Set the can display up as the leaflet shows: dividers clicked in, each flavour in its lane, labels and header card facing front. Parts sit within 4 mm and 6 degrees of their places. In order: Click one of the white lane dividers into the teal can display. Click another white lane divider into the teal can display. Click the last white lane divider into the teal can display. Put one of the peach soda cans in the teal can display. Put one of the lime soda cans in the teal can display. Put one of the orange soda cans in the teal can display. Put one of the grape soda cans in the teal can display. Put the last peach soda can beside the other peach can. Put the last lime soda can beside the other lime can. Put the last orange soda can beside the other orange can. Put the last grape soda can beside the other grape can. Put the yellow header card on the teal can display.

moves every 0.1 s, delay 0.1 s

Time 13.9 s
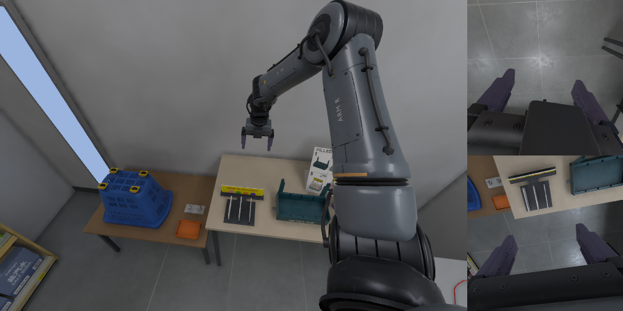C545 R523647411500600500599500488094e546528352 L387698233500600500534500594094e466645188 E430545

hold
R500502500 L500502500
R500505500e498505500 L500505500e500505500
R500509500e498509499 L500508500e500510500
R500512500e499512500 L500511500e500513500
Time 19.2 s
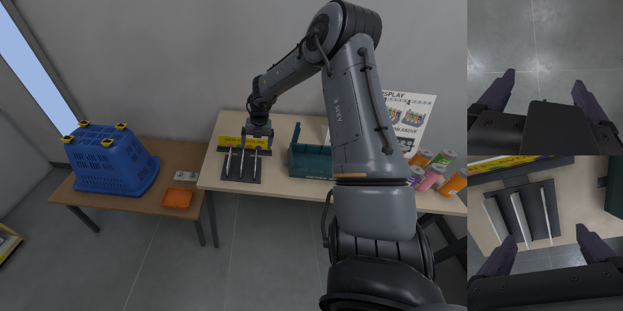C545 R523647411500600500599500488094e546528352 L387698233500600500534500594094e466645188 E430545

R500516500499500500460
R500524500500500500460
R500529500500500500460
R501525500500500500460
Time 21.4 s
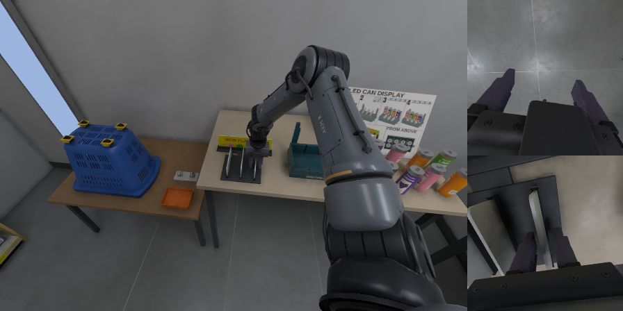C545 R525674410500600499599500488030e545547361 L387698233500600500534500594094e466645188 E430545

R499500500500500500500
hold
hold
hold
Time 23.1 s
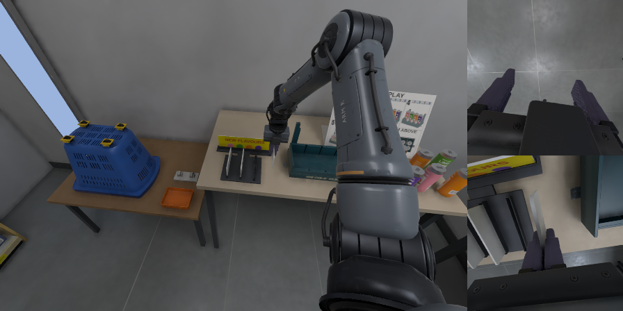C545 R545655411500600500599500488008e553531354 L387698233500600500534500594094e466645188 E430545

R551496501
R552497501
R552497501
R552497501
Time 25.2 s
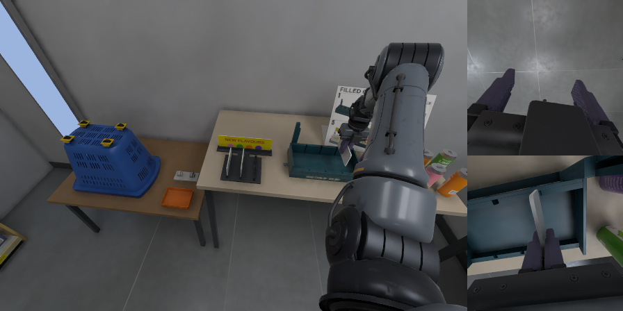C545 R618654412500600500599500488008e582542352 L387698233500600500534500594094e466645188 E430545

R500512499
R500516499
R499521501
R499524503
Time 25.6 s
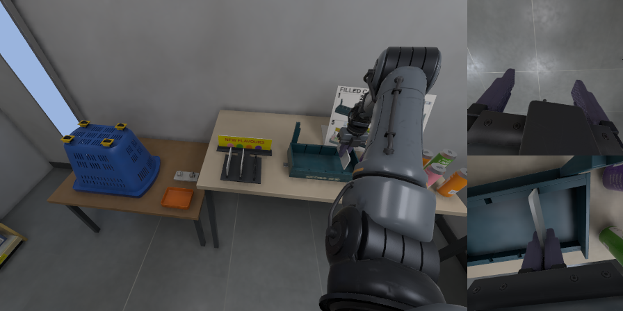C545 R618659411500600501599500488009e582544353 L387698233500600500534500594094e466645188 E430545

R500519503
R500513503
R501510503
R501508503
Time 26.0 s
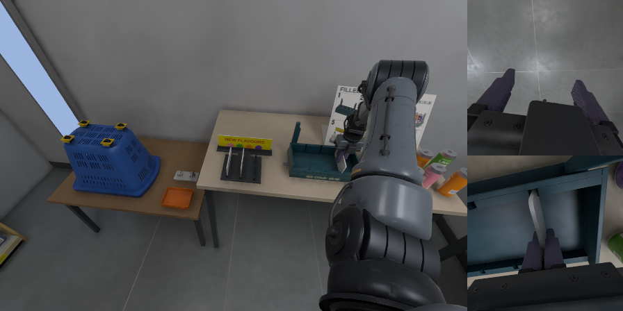C545 R618668411500600499599500488008e583551355 L387698233500600500534500594094e466645188 E430545

R500509502
R499507500
hold
hold
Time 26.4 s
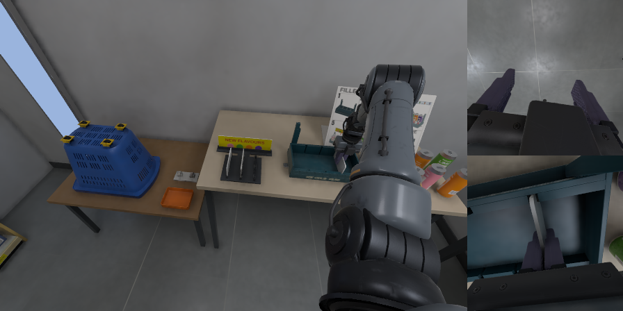C545 R618669411500600499599500488008e583553355 L387698233500600500534500594094e466645188 E430545

R500503499
R500501499501500500522
hold
hold
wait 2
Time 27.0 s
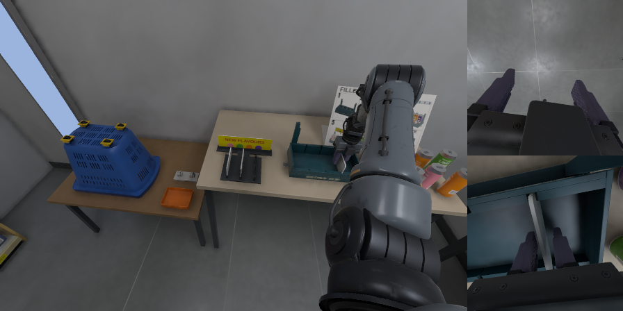C545 R618670411500600499599500487030e583553355 L387698233500600500534500594094e466645188 E430545

hold
R500498500
R499491500
R499481500
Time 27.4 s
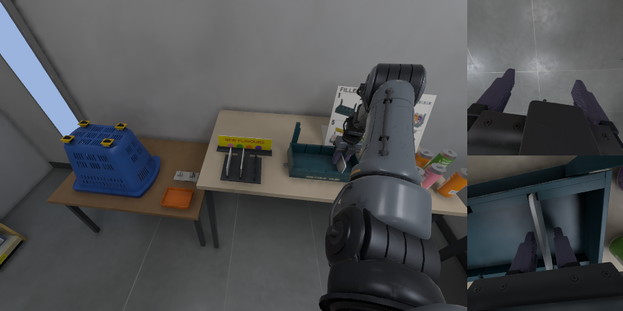C545 R618669411500600500599500488030e583552355 L387698233500600500534500594094e466645188 E430545

R500467501
R495458501
R475466500
R452482500
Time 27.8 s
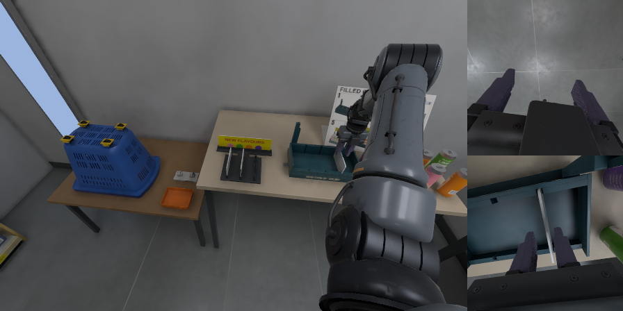C545 R616654411500600500599500487030e581542352 L387698233500600500534500594094e466645188 E430545

R439495500e472481501
R437501500
R438503500
R438503501
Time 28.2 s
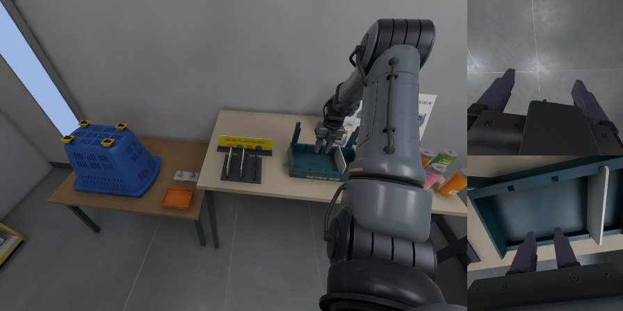C545 R590652412500600500599500488030e571533352 L387698233500600500534500594094e466645188 E430545

R437503501
R437503500
R438502500
R438503500
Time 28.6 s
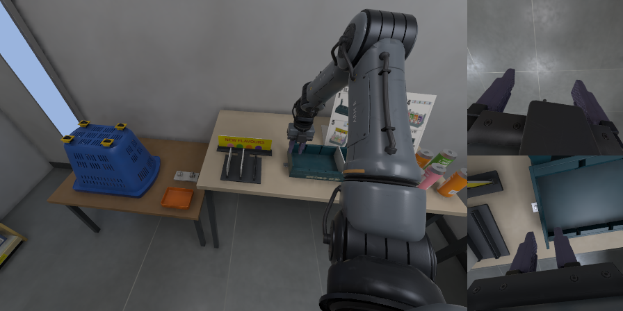C545 R562653412500600500599500487030e562530352 L387698233500600500534500594094e466645188 E430545

R438503501e476504505
R437503501e473506505
R437503501e473508505
R438503500e473509505
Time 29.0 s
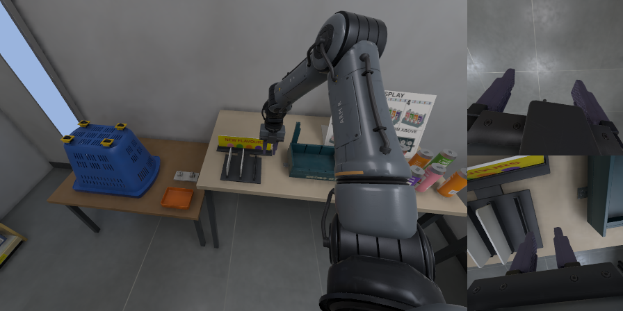C545 R534654412500600500599500487030e551531354 L387698233500600500534500594094e466645188 E430545

R443503501e473510504
R452504500e475510503
R470509500
R486512500
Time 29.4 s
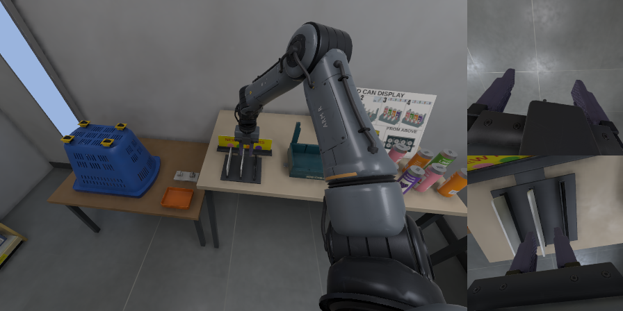C545 R511656412500600500599500488030e539536356 L387698233500600500534500594094e466645188 E430545

R497509500
hold
hold
hold
R500508500
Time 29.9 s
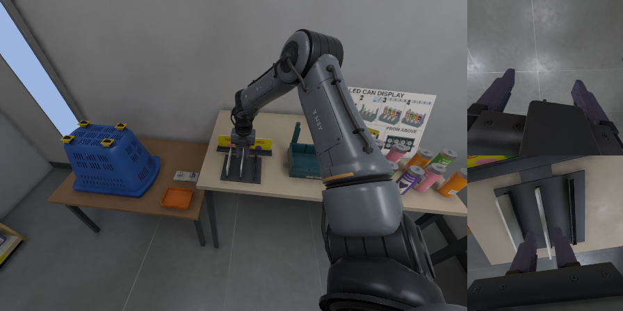C545 R510659412500600500599500487030e537539357 L387698233500600500534500594094e466645188 E430545

R500517500
R500525500
R499529501
R500525500
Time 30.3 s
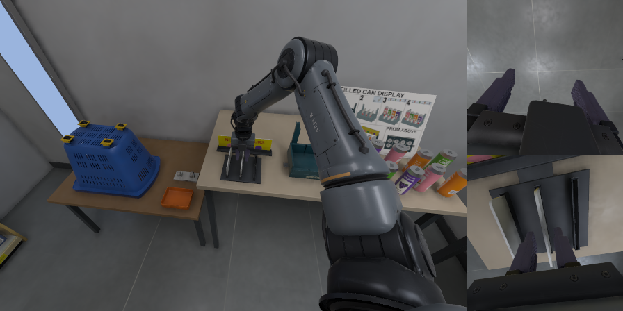C545 R510666412500600500599500488030e536544359 L387698233500600500534500594094e466645188 E430545

R500517500
R500509500
hold
hold
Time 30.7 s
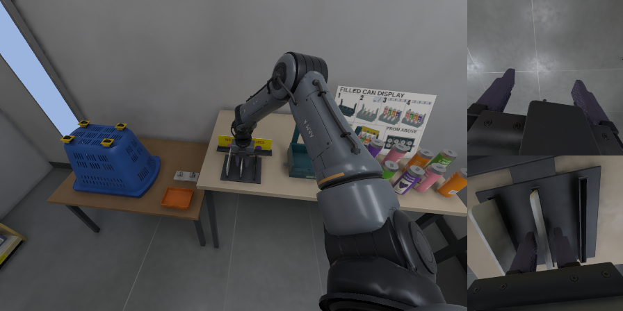C545 R510674412500600500599500487030e535550361 L387698233500600500534500594094e466645188 E430545

R500500500500500500470
hold
hold
hold
hold
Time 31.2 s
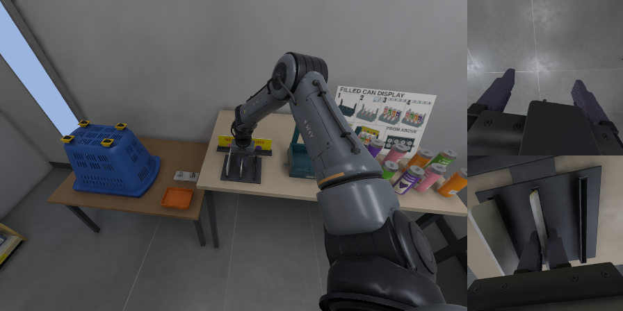C545 R510674412500600500599500487009e535550361 L387698233500600500534500594094e466645188 E430545

hold
hold
hold
R500492501
R501483501
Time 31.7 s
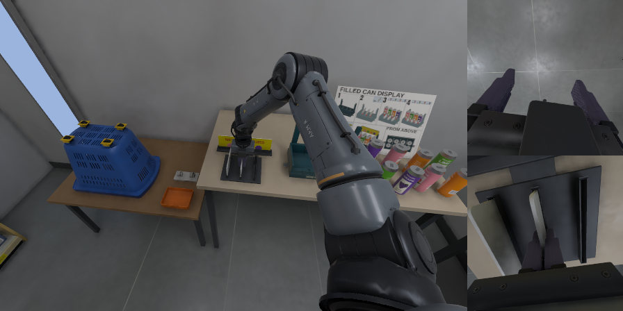C545 R510674412500600500599500487008e535550361 L387698233500600500534500594094e466645188 E430545

R506471500
R514464500
R527465501e517471490
R539472501e521475490
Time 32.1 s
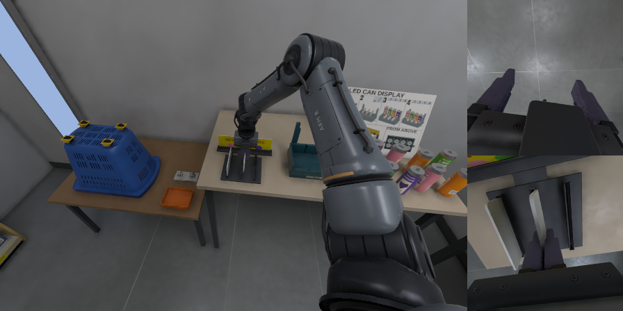C545 R514661413500600500599500488008e539541358 L387698233500600500534500594094e466645188 E430545

R546483500e524483493
R549492500e524489495
R551496501e522493496
R551498501e520495496
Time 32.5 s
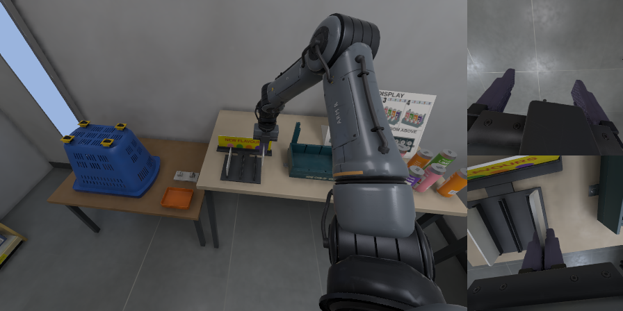C545 R534654413500600500599500488008e549533355 L387698233500600500534500594094e466645188 E430545

R551498501
R551497500
R551497500
R551497501
